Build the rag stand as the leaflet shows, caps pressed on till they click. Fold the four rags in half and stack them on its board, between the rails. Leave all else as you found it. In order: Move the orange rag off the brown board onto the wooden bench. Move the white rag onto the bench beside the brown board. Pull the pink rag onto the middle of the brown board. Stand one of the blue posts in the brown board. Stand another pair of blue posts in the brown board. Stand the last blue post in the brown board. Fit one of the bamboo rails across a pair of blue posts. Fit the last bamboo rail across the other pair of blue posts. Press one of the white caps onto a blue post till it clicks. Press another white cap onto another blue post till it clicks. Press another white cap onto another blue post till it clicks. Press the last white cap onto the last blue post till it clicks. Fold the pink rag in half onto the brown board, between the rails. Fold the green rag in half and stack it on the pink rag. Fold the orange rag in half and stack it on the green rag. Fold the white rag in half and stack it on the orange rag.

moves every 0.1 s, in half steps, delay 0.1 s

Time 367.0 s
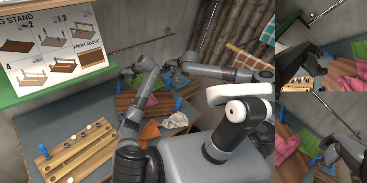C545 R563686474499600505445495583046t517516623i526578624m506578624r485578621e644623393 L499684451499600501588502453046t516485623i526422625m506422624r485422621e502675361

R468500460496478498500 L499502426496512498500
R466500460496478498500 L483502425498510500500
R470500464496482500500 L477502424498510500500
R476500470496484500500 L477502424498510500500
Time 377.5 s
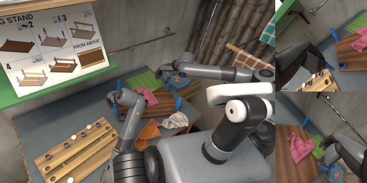C545 R552686461500600500426500567046t517516623i526578624m506578624r485578621e643622393 L485692412495600506559508420011t516469623i524444625m506440625r487448621e487701318

L534510532t504475491i499514494e486490525
L525508524t504474490i499515494m500513494e495494518
L515504515t503477492i499513495m500512495
Lt502482494i499510496m500510495
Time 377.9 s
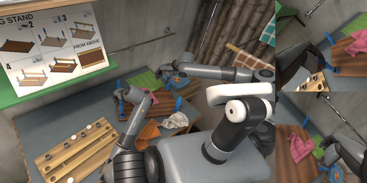C545 R552686461500600500426500567046t517516623i526578624m506578624r485578621e643622393 L492694419494600507559509420011t517469623i524444625m506440625r487448621e486699324

L502500500
hold
hold
L500500498
L502502498500502502500
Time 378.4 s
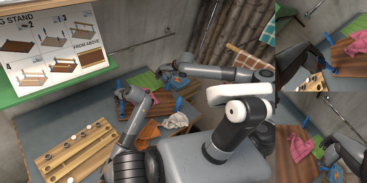C545 R552685461500600500426500567046t517516623i526578624m506578624r485578621e643622393 L492695419495600507559509419011t516470623i524444624m506440625r487448621e486699325

L504504498
L504504498500500502500
hold
L502502498498500502500
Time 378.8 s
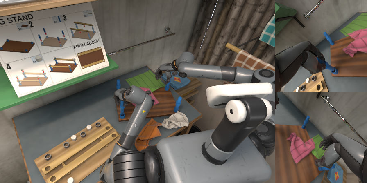C545 R552686461500600500426500567046t517516623i526578624m506578624r485578621e643622393 L493695419494600507558509419011t516470623i524444624m506440625r487448621e486699324

L502502498
hold
hold
L500502500
L500506500
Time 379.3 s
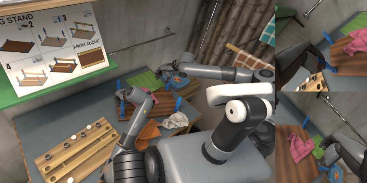C545 R552686461500600500426500567046t517516623i526578624m506578624r485578621e643622393 L493696419493600506558509419011t516470623i524444624m506440625r487448621e487699324

L500510500
L500510500
L500510500
L500510500
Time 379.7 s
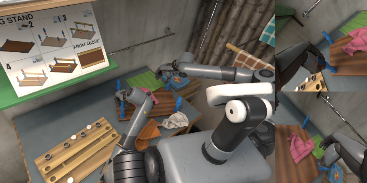C545 R552686461500600500426500567046t517516623i526578624m506578624r485578621e643622393 L493697419493600506558509419011t516470623i524444624m506440625r487448621e487699324

L500510500
L500510500
L500510498
L500510498
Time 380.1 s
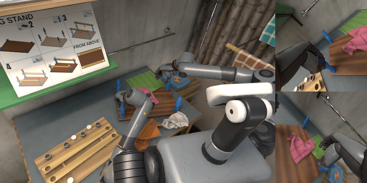C545 R552686461500600500426500567046t517516623i526578624m506578624r485578621e643622393 L493700419493600506558509419011t516470623i524444624m506440625r487448621e487700322

L500510500
L500510500
L500510500
L500508500
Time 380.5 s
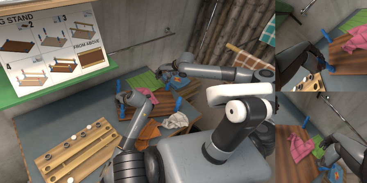C545 R552686461500600500426500567046t517516623i526578624m506578624r485578621e643622393 L493702419493600506558509419011t516470623i524444624m506440625r487448621e487700321

L500508500
L500510500
L500512498t503480494m500511495
Lt503478492i499512495m500512494
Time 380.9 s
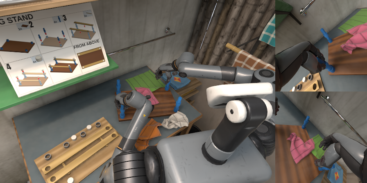C545 R552685461500600500426500567046t517516623i526578624m506578624r485578621e643622393 L493703419493600506558510419011t516470623i524444624m506440624r487448621e487700320

L498500502t504474490i499514494m500513494
L498500502
hold
hold
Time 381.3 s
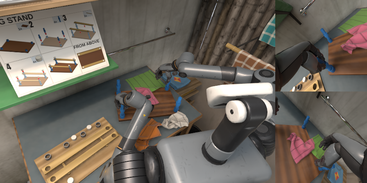C545 R552686461500600500426500567046t517516623i526578624m506578624r485578621e643622393 L493703419493600506558509419011t517469623i524444624m506440624r487448621e487700321

hold
hold
L500502500t502484495i499509497m500508497
Lt500497499i500501499m500502499
Lt500501500i500499500m500499500r500499500
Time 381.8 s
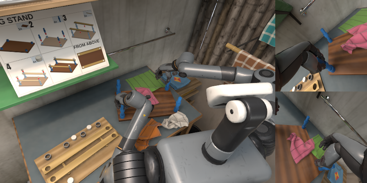C545 R552685461500600500426500567046t517516623i526578624m506578624r485578621e643622393 L493703419493600506558509419011t517469623i524444624m506440624r487448621e487700320

Lt500501500i500499500m500499500r500498500
Lt500501500i500498500m500498500r500497500
Lt500502500i500498500m500498500r500497500
Lt500507500i501489500m500493500r499490500
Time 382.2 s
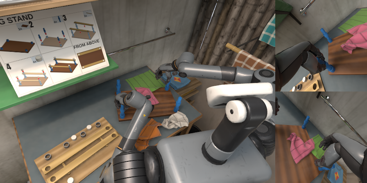C545 R552685461500600500426500567046t517516623i526578624m506578624r485578621e643622393 L493703419493600506558509419015t516472623i524442625m506438625r487447621e487700320

Lt500512500i502484500m500487500r499484500
Lt500514500i502482500m500486500r498481500
Lt500509500i501488500m500489500
Lr499490500
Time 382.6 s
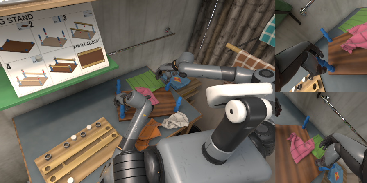C545 R552686461500600500426500567046t517516623i526578624m506578624r485578621e643622393 L493703419493600506558509419040t516483623i526426625m506425625r485431621e487700320

Lr499494500
Li500499500
hold
hold
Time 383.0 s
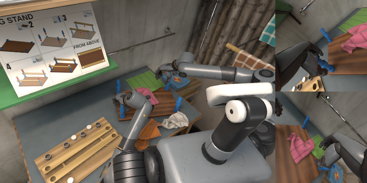C545 R552686461500600500426500567046t517516623i526578624m506578624r485578621e643622393 L493703419493600506558509419051t516487623i527420625m506420625r484420621e487700320

hold
R508504500500502500500 L500486500
R518512501 L500470500
R528520500500504500500 L500452500
R536524500500506500500 L500440498
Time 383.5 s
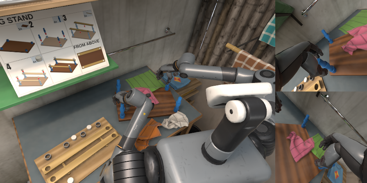C545 R555687461500600500427500568046t517516623i526578624m506578624r485578621e644622393 L493699419493600506558509419051t516487623i527420625m506420625r484420621e487700322

R540524502500508500500 L495438492500498500500
R540526502500508500500 L487444483498498498500
R540526502500506500500 L472468470498498498500
R538526502500506500500 L461490457498496498500
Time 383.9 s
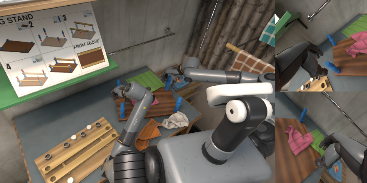C545 R563693461500600500431500572046t517516623i526578624m506578624r485578621e649624390 L491687416494600506559508419051t516487623i527420625m506420625r484420621e487698328

R538526502500506500500 L457504451496496496500
R538524502500506500500 L457510451496496496500
R540524506 L457512453496496498500
R539526510500504500500 L459512453496496498500e485506453
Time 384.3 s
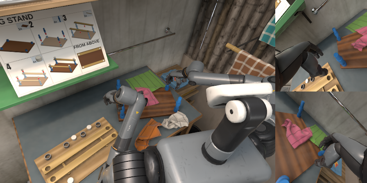C545 R572698462500600500434500575046t517516623i526578624m506578624r485578621e653626387 L482688406496600503561505421051t516487623i527420625m506420625r484420621e485700320

R537526512500504500500 L457514453496496496500e487506453
R537522514 L457514453496496496500
R537524514500502500500e502500498 L457516455
R537524516 L457520457498498498500
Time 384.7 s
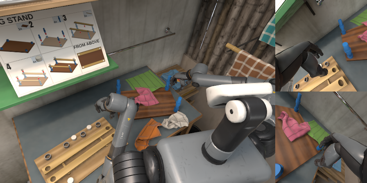C545 R580704465500600500435500576046t517516623i526578624m506578624r485578621e656627386 L473691395499600501563501423051t516487623i527420625m506420625r484420621e483701310

R535522516500502500500 L456526461498496498500
R537524516 L456530465
R537524516 L456534467
R535522516500502500500 L456534467500498500500
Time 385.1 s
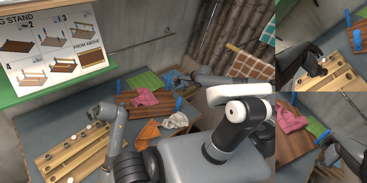C545 R588709469500600500436500577046t517516623i526578624m506578624r485578621e656628385 L463697387500600500565500424051t516487623i527420625m506420625r484420621e483702298

R533520516 L456534467500496500500
R527518512 L456534469
R521514509 L456536469500498502500
R514508507 L456536467
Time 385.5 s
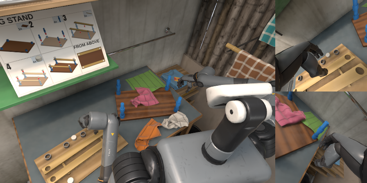C545 R595713472500600500437500578046t517516623i526578624m506578624r485578621e657630385 L453705380500600500566500425051t516487623i527420625m506420625r484420621e485702287

R508504502500502500500 L456536465500498500500
L460534463500496500500
R500500500 L477532456e517486449
L493528447
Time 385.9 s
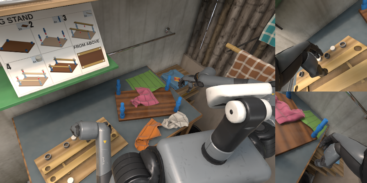C545 R596714472500600500438500578046t517516623i526578624m506578624r485578621e657631385 L444712372500600500568500426051t516487623i527420625m506420625r484420621e487700278

L513520445
L527514446
L529510452
L525508457
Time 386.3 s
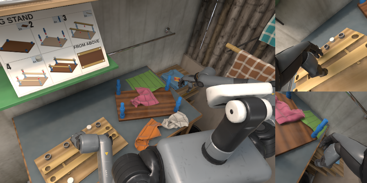C545 R596714472500600500438500578046t517516623i526578624m506578624r485578621e657630385 L448716360500600500568500426051t516487623i527420625m506420625r484420621e495696265

L518506469e574502495
L513506479e604518535
L509504491e572514535
hold
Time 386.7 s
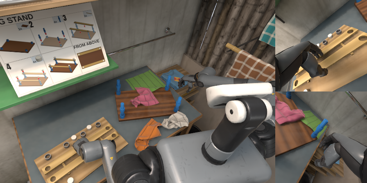C545 R596714472500600500438500578046t517516623i526578624m506578624r485578621e657630385 L452718354500600500568500426051t516487623i527420625m506420625r484420621e510696263

hold
hold
hold
hold
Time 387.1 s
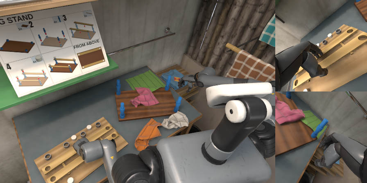C545 R596714472500600500438500578046t517516623i526578624m506578624r485578621e657630385 L452718354500600500568500426051t516487623i527420625m506420625r484420621e513697265

L500502500
L500506500e493496490
L498508498e487494485
L498510498e487494487
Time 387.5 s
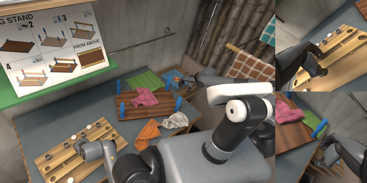C545 R596714472500600500438500578046t517516623i526578624m506578624r485578621e657630385 L452719354500600500568500426051t516487623i527420625m506420625r484420621e513696264

L498512500e491496489
L498512500e491496489
L498510500e491494489
L500510500e491494489
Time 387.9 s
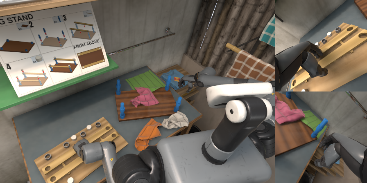C545 R596714472500600500438500578046t517516623i526578624m506578624r485578621e657630385 L451721354500600500568500426051t516487623i527420625m506420625r484420621e510695261

L500512500e491494489
L498512500e493496492
L498510500e493496492
L498510500e491496491
